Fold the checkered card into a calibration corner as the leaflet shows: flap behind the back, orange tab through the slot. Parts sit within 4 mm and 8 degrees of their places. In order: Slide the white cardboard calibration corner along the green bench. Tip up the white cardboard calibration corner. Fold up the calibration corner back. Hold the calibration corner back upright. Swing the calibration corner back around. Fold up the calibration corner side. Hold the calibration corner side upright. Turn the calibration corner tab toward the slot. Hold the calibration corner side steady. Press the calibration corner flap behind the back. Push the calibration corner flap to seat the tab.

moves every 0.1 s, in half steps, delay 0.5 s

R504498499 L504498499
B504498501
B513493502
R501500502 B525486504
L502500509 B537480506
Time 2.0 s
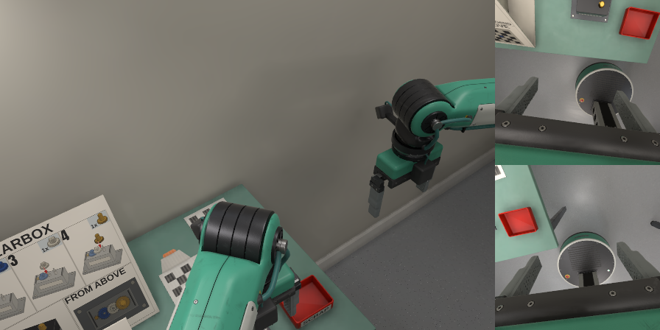C543 R559657385500600499588500547110e652612396 L490646318500600501588500548110e467606229

B546475508
B551473508
B551473508
B547475508
B540478507
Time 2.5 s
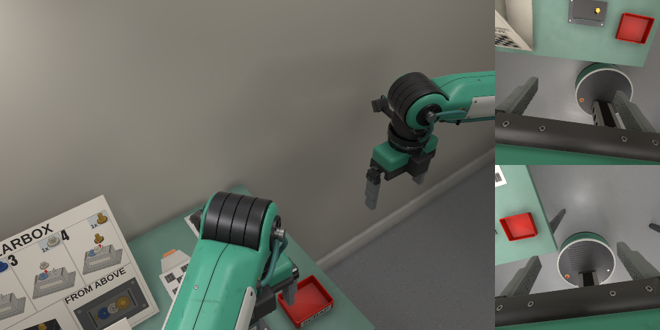C543 R558656394500600499588500548110e650613407 L490646327500600501587499549110e468606239

B530484505
L504496495 B517491503
R504496495
hold
hold
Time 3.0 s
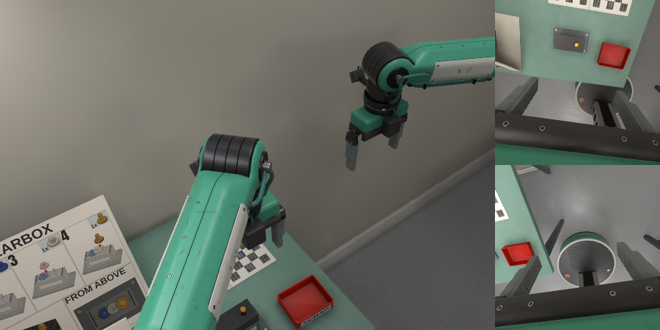C543 R553657422500600499586500551110e645612436 L487646352500600500586500551110e468606262

hold
hold
hold
hold
hold
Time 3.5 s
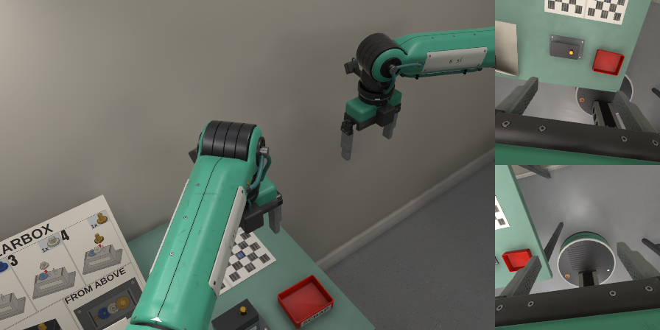C543 R553656425500600499586500551110e644612441 L487646355500600501585499552110e468606265

R498502497495504516491 L500502503500484500495
R494510495490506530482 L497510512500468500490
R492520496486508538500 L491522525500460500500
R488530491486508538491 L487534533498460501495
R486538488486508538500 L480548540498460501500
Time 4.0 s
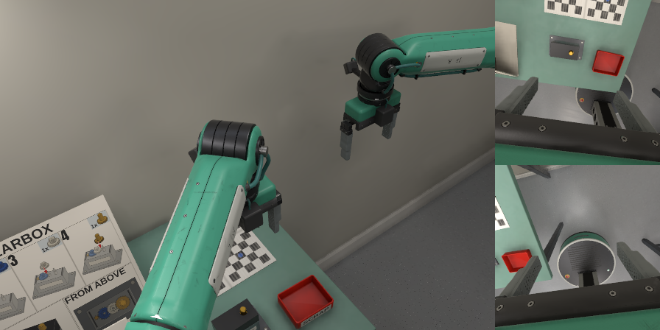C543 R553657426500600499586500551110e644612441 L486646355500600501585500552110e468606266

R483544485486506538491 L477556545501460502495e497496542
R485546487486506538500 L477560545501462502500e497498542
R486546488486508538491 L477562545501462502495e497502545
R486544488486508538500 L479564544501460502500e495508546
R486544488486508538491 L480564543501460502495e497510548
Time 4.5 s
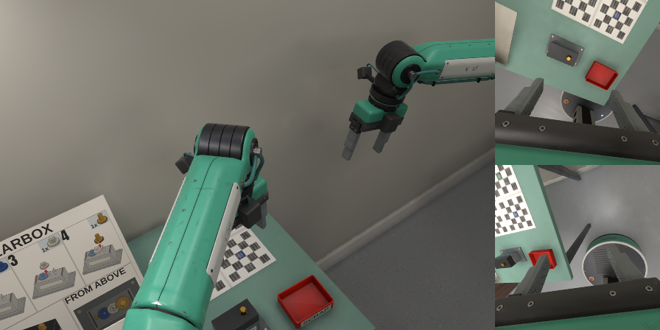C543 R549663424469595490584532544083e657624445 L483653362500600500564500577095e467606272

R486544488486508538500 L482568539501460502500e497512552
R486544488488508537490 L484570538501462502495e498514550
R486544488488506537500 L484570535501462502500e498516550
R487544487486506538494 L486572534502460499497e499518548
R488542491486508538500 L487574533502460499500e499522548
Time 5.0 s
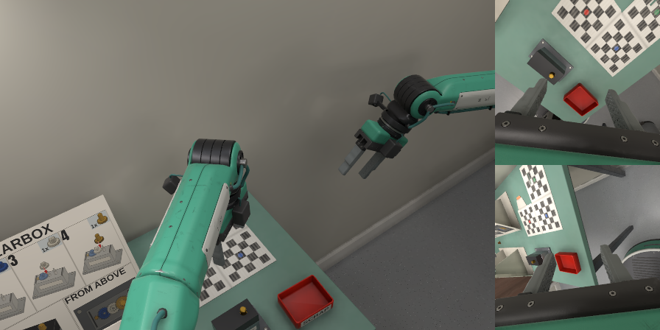C543 R545676421439577483571563532056e670643447 L476670375500600500532500595080e466607283

R488540491486508538500 L489574529501462502500e499530548
R487540490486508538500 L490574526501462502500e496546541
R490540490486508538500 L491574525501460502500e496550538
R491534492488508537500 L492566519501460502500
R492526493488508537500 L497554515501462502500
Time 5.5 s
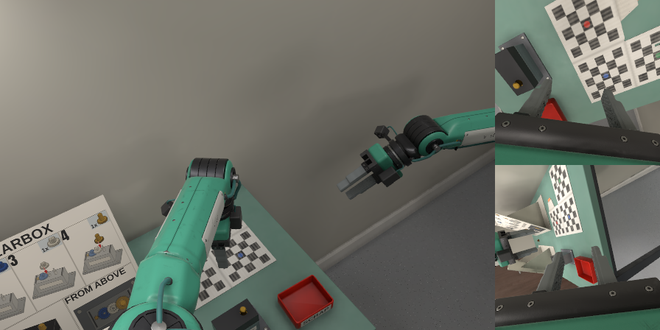C543 R540688419416550481547586519040e679663443 L472690385501600500496500600072e466611295

R495514494486508538500 L499538508501462502500
R498504497487508535500 L499522506501464502500
R500498497491504522500 L498508501500476500500
hold
hold
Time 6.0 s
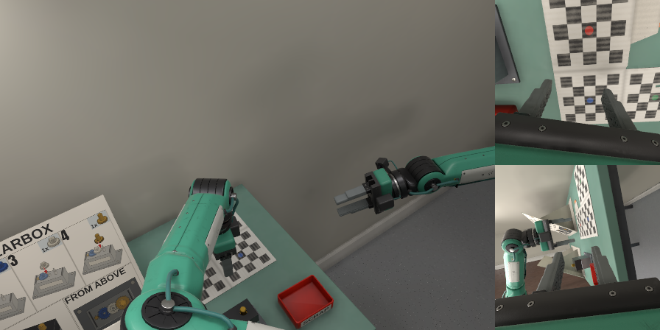C543 R537698417403517483517598507040e683681435 L469708391500600500461500592072e465621304

hold
hold
hold
L504496499
R500496497
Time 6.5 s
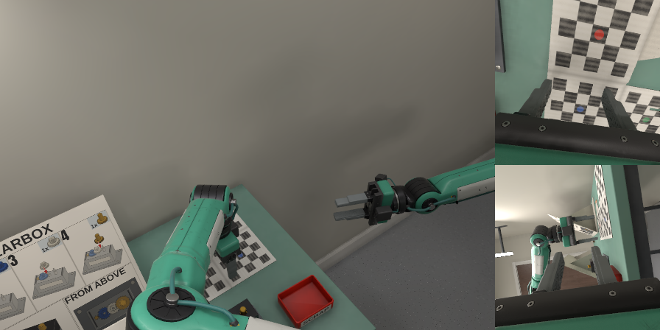C543 R537699417401500486500600500040e683681435 L469712392500600500445500584072e466622306

hold
R503496498
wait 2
L500508507
L499520516502500499500
L501526514
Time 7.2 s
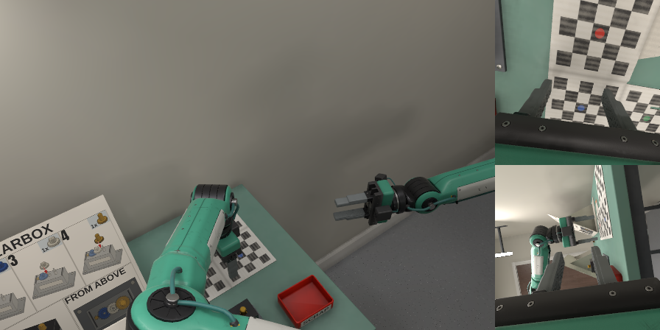C543 R537699417401500486500600500040e683681435 L469711392500600500446500584072e466622305

L500528507
L501526502
L503526500
L507520502
L516518505
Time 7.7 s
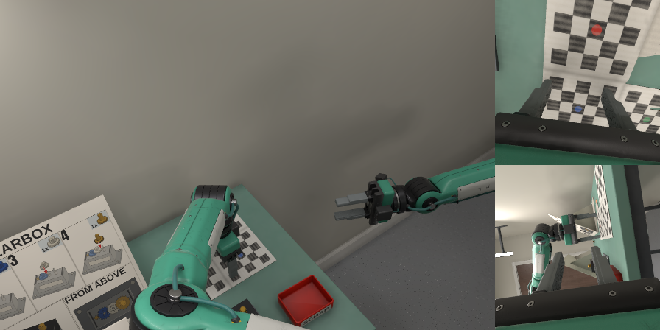C543 R537698417401500486500600500040e683681435 L469715394501600500446500584072e466624308

L534514512
L551510517500500500500
L563510520
L571508524
L574508524500498500500
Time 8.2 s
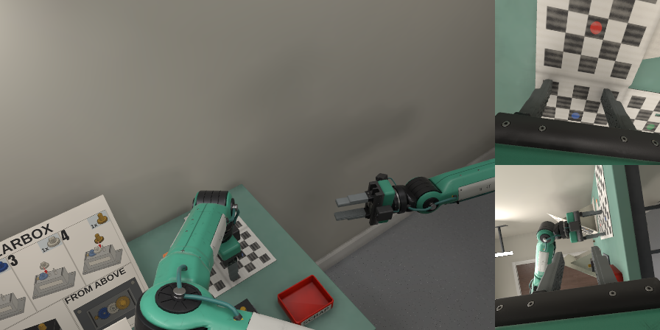C543 R537698416401500486500600500040e683681435 L469719395500600500445500584072e466626310

L572508525
L572508525
L571506526
R500498497 L565506523
L553506517
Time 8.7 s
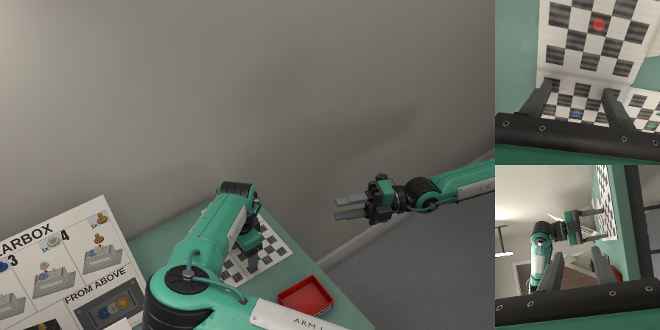C543 R537698417401500486500600500040e683681435 L484719401500600500445500584072e469626318

L539506511
L526506508
L514506502
hold
hold
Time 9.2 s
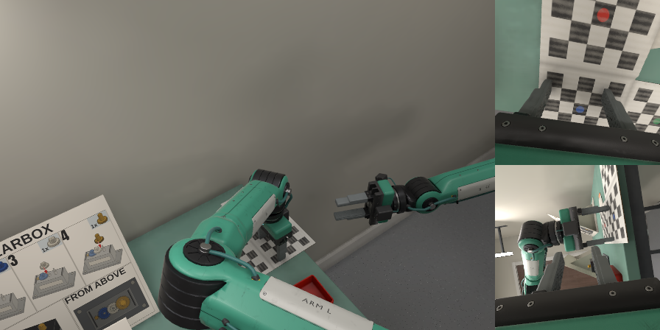C543 R537698417401500486500600500040e683681435 L500719407500600500445500583072e473626327

R502508499 L503480498
R501518502501502502497 L502452499502498499495
R500532503 L497416502
R500546503 L495394504501500502495e502450486
R497552502 L493386508501500502500e505446486
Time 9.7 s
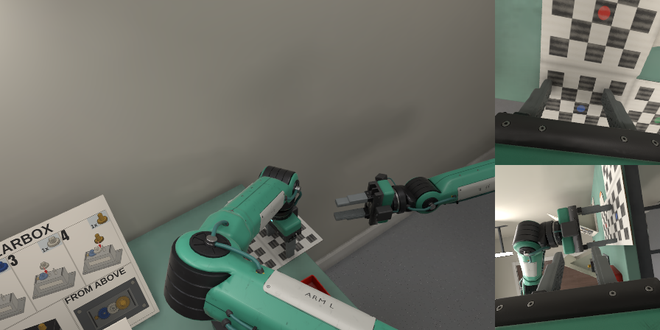C543 R537698416401500486500600500040e683681435 L503719409500600500445500583072e474626329

R494552505 L493390513503500500494e507450490
R487552503 L486396518503500500500e509460495
R478548501499500498497 L483398523502498503495
R472542499 L481400527
R466532498 L479404531501500502494
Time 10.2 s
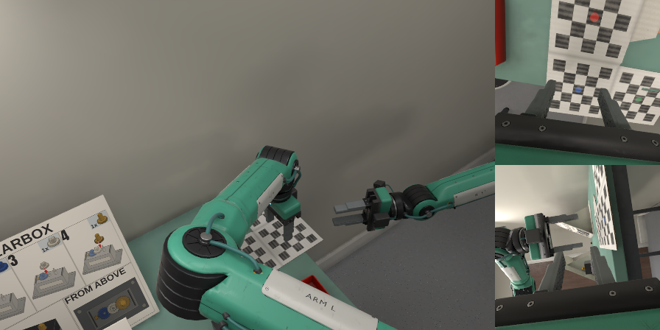C543 R537708418401500487499600501037e680682436 L502698409500600502444498583062e474616325

R469524496500502500500 L477410535503500500500
R472510496500502500492 L474418535504500502495
R462502494 L481438527
R451498492500500500492 L489462519502500503500
R454498493 L495482509
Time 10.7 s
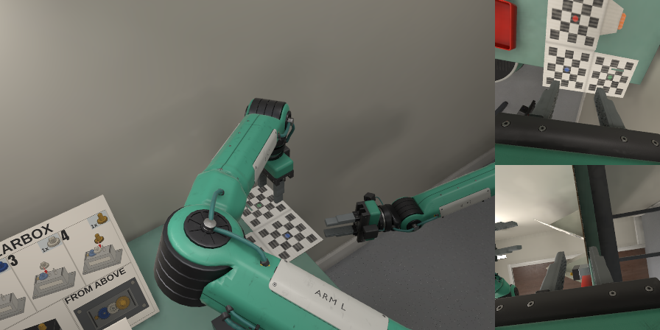C543 R530720418401500486500600500034e671684435 L497671416498600504444496583045e477606325

R468498494
R485498497
hold
hold
hold
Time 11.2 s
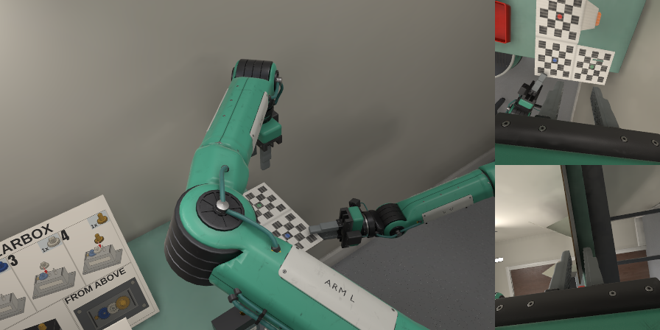C543 R520722417401500487500600500018e661687433 L493658423497600506444494583040e480602328

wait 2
R503498498503500500482
R502496496504500502500
R502492496515500509500
R503486498525500516500
R503484498533500520500
R502482496534500522500
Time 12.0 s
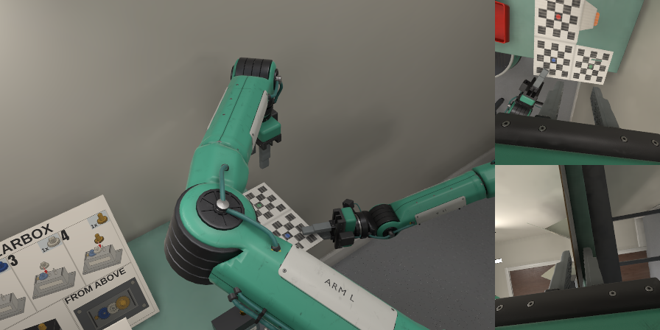C543 R517722417401500487500600500018e659688433 L493658423497600506444493583040e480602328

R504482495534500522500
R504482495534500522500
R505482494534500522500
R505482494533500523500
R507484492531500521500
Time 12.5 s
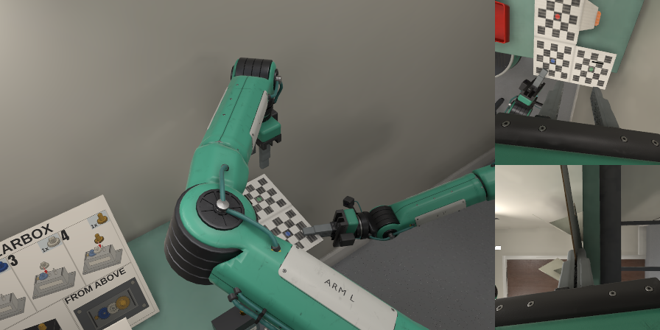C543 R518719416401491486488597519001e658690431 L493658423497600506444493583040e480602328

R507484492531500521500
R507484492533500523500
R505484491534500522500
R507484490534500522500
R507486490530500520500
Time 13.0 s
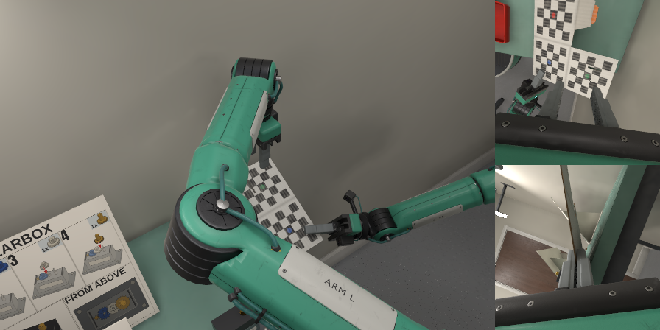C543 R519715415405476481470583547001e657692430 L493658423497600506444493583040e480602328

R505492494518500514500
hold
hold
hold
R503496498 L503536498e499510508
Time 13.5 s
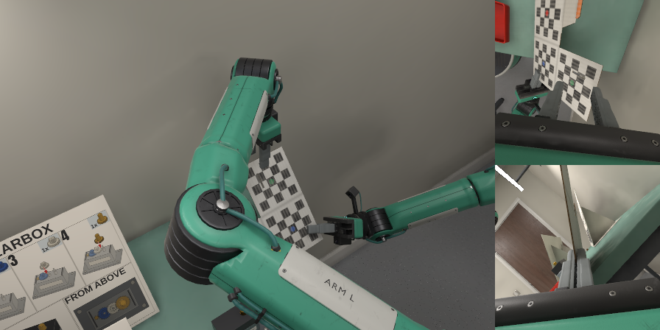C543 R520711413410466472456558569001e655692429 L493658423497600506444493583040e480602328

R503494498 L504570499
R502496499 L503576500
R500498500498500497500 L500556500
R498502501487500490500 L504526495
R498504504475500484500 L509502488
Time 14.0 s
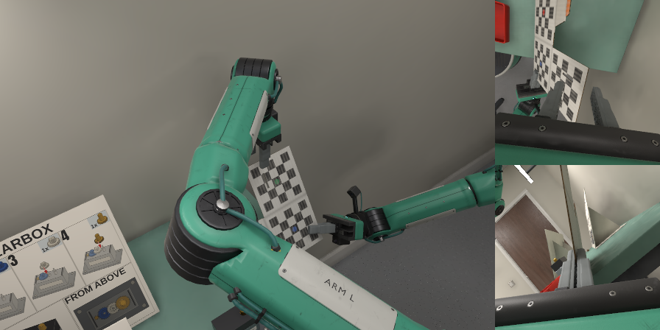C543 R520711412412464470454553572001e654692429 L493658423497600506444493583040e480602328

R498506507467500480500 L517492479
R497508510466500478500 L521496471
R496510508466500478500 L524508466
R496510505467500477500 L528520461
R496512505467500477500 L528534461
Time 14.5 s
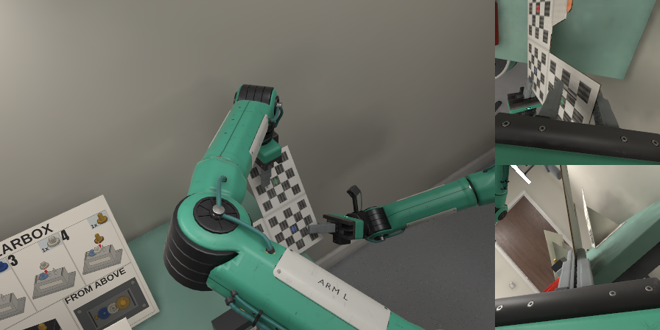C543 R520711413410467472457559568001e655692429 L493673423497600506444493583040e478607328

R496512505467500477500 L526544462e491510489
R498514504466500478500 L526556465
R498514504469500479500 L524564466
R500516503469500479500 L524574466
R498514501469500479500 L523578467
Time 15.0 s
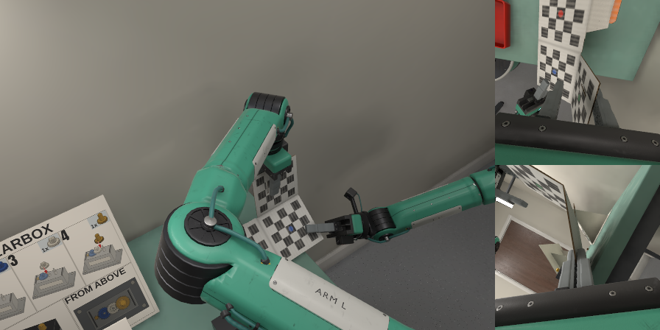C543 R519714415405477481471584546001e658691430 L499675414497600506444493583040e475607322

R500516500467500480500 L524586469
R500514497470500480500 L521586471e497536512
R500510497480500487500 L519578475e499530511
Re490486507 L515556481
R502498499 L505506496
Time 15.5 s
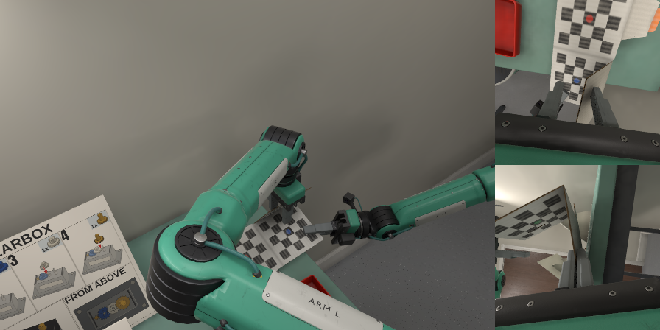C543 R518718416401492486489598518001e659689432 L505692406497600506444493583040e472613320

L489456516
L475428537499500498500
L465428552496500498497
L456438567495500496497
L451456578493500498497
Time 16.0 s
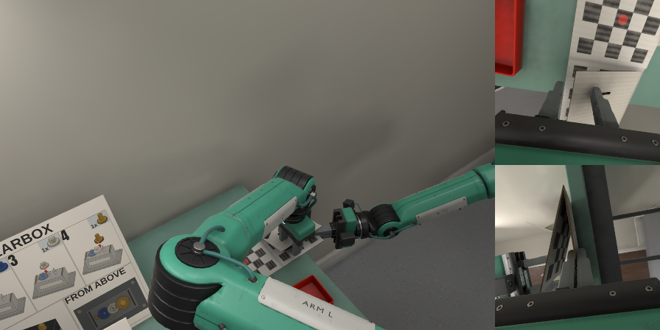C543 R518721416401500486500600500001e659686433 L509711400497600506444493583040e472619322

L445480585493500498500e534514567
L446496584496500498500e536524570
L465502552499500498500e524520545
L488500517
hold
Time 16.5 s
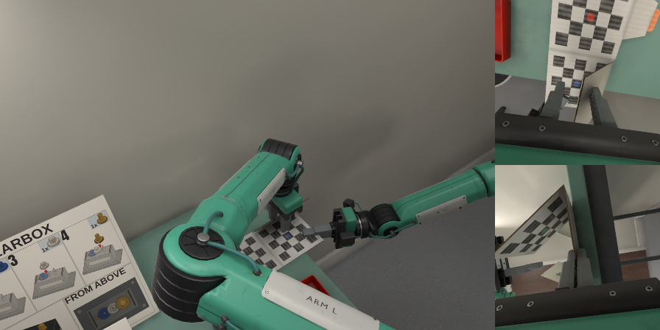C543 R518721416401500487500600500001e659687433 L500695413499600503444497583034e475616327

hold
hold
hold
L507498492500500500474
R502498499500500500515 L511498484500500500466
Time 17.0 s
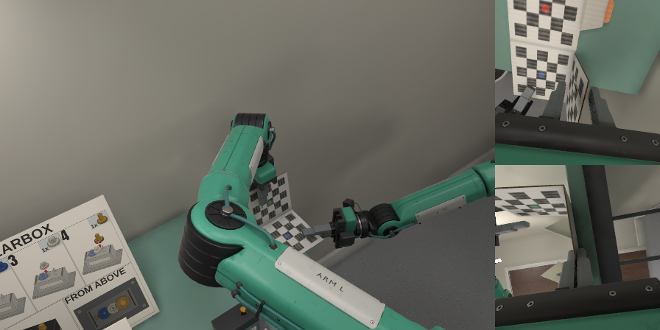C543 R518721416401500486500600500001e659687433 L491694427501600500444501583034e480618336

L509498483
R506498498500500500513 L507498487
R521498501
R544498504500500500504 L500498497498498501500
R570498509 L492498499498484501500
